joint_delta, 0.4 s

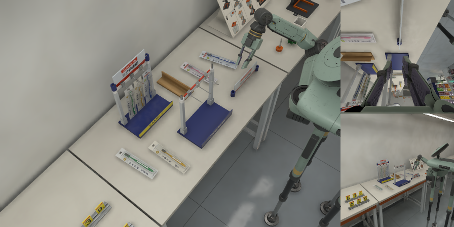R joints 78 93 -53 110 -46 98 138, 587 -49 191, 1 57 -82, -100 0 -1, 26. Torso joints 580. Base. Camera 7 1087 1611, 39 -40 -83, -77 -63 -6

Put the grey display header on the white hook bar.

R537438461548459496479500 T499
